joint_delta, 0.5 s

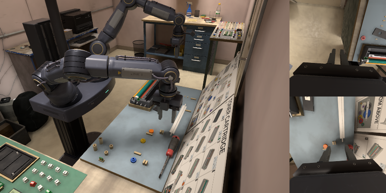R joints 6 61 37 54 -49 82 -63, 629 -133 108, 0 5 -100, 100 1 0, 46. L joints 22 28 5 75 -23 72 -12, 501 423 167, 0 0 -100, 1 -100 0, 14. Torso joints 517. Base. Camera 818 -738 636, -36 75 -55, 91 42 -2

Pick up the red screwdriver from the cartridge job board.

R541577478291500542322500 B500500500
